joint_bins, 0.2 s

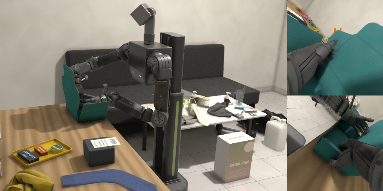R joints 55 47 -65 106 92 -67 -45, 443 -103 814, 0 0 -100, -6 100 0, 17, tips 13 28 103, 18 57 105, 4 58 105, -11 58 101, -23 55 92. L joints -4 6 -33 120 -69 -51 148, 501 85 897, 91 -41 -1, -41 -91 -6, 0, tips 54 -81 67, 20 -68 89, 4 -71 93, -11 -66 89, -27 -57 77. Torso joints 641. Base. Camera 923 1803 1499, -41 -86 -31, -91 42 3

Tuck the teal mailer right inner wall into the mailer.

128 128 128 128 128 128 128 1 128 131 126 128 127 128 128 126 128 128 128 128 128 126 128 128 128 128 129 129 128 127 0 128 128 128 128 128 128 128 128 128 128 128 128 128 128 128 128 128 128 128
